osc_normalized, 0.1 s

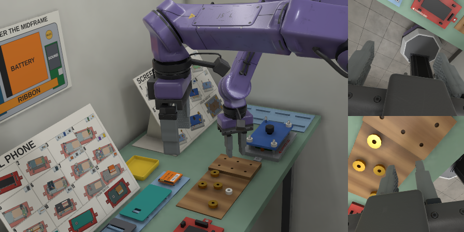R 456 -176 101, 0 -1 -100, -90 -44 0, 30. L 518 277 394, 0 0 -100, 0 -100 0, 94. Base. Camera 328 1031 803, 22 -88 -43, -97 -21 -7

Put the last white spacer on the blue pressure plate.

[0.019, 0.105, -0.074, 0.000, 0.000, 0.000, 0.37, 0.000, 0.000, 0.000, 0.000, 0.000, 0.000, -1.00, 0.000, 0.000, 0.000]
